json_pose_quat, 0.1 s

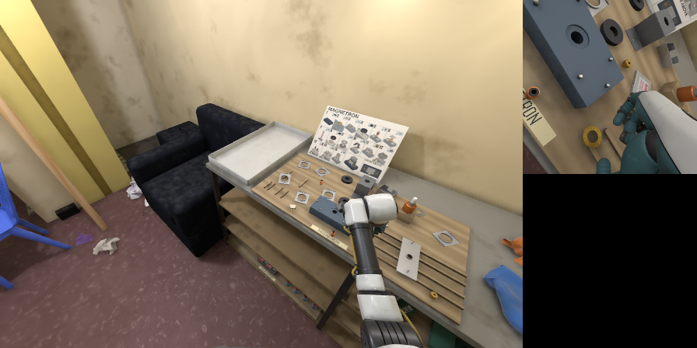R 492 -365 59, -30 -11 -95, 89 -38 -24, 29, tips 16 16 109, 16 77 108, 6 44 74, -10 40 66, -21 39 60. Base. Head 2 39. Camera 78 -1 696, 77 3 -64, 3 -100 0
{"arm": {"position": [0.492, -0.365, 0.059], "rotation": [0.040, -0.817, -0.553, 0.159], "gripper": 0.029, "thumb": [0.016, 0.016, 0.109], "index": [0.016, 0.077, 0.108], "middle": [0.006, 0.044, 0.074], "ring": [-0.010, 0.040, 0.066], "little": [-0.021, 0.039, 0.060]}, "base": [0.000, 0.000, 0.000], "head": [0.032, 0.689]}

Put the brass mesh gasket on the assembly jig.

{"arm": {"position": [0.493, -0.365, 0.038], "rotation": [0.043, -0.820, -0.545, 0.171], "gripper": 0.028, "thumb": [0.016, 0.018, 0.108], "index": [0.017, 0.074, 0.106], "ring": [-0.009, 0.040, 0.066]}, "base": [0.000, 0.000, 0.001]}
